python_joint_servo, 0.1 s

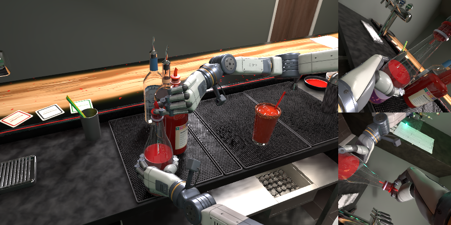R joints 63 19 -61 80 -91 29 71, 582 109 309, 86 44 -27, -46 89 -1, 0, tips 13 36 124, 16 57 125, 7 45 63, -10 43 56, -22 42 51. L joints 36 38 -60 69 -140 -11 -85, 587 105 126, 37 -90 -23, -92 -38 -1, 77, tips 15 -2 124, 21 -95 125, 4 -94 126, -12 -96 122, -28 -92 108. Torso joints 867. Camera 332 622 682, 33 -76 -56, -92 -39 0
right.servo_j([1.095, 0.330, -1.062, 1.405, -1.581, 0.512, 1.232])
right.gripper.move(0.000)
right.move_thumb(0.013, 0.036, 0.124)
right.move_index(0.016, 0.057, 0.125)
right.move_middle(0.007, 0.045, 0.063)
right.move_ring(-0.010, 0.043, 0.056)
right.move_little(-0.022, 0.042, 0.051)
left.servo_j([0.622, 0.657, -1.051, 1.202, -2.449, -0.196, -1.485])
left.gripper.move(0.077)
left.move_thumb(0.015, -0.002, 0.124)
left.move_index(0.021, -0.095, 0.125)
left.move_middle(0.004, -0.094, 0.126)
left.move_ring(-0.012, -0.096, 0.122)
left.move_little(-0.028, -0.092, 0.108)
torso.move(0.867)

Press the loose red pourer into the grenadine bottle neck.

right.servo_j([1.099, 0.330, -1.062, 1.405, -1.583, 0.517, 1.237])
right.move_thumb(0.016, 0.044, 0.122)
right.move_index(0.018, 0.047, 0.122)
right.move_ring(-0.010, 0.043, 0.057)
right.move_little(-0.021, 0.042, 0.052)
left.servo_j([0.619, 0.657, -1.045, 1.208, -2.449, -0.190, -1.489])
left.gripper.move(0.062)
left.move_thumb(0.015, -0.026, 0.124)
left.move_index(0.021, -0.090, 0.126)
left.move_middle(0.004, -0.081, 0.125)
left.move_ring(-0.012, -0.091, 0.122)
left.move_little(-0.027, -0.086, 0.110)
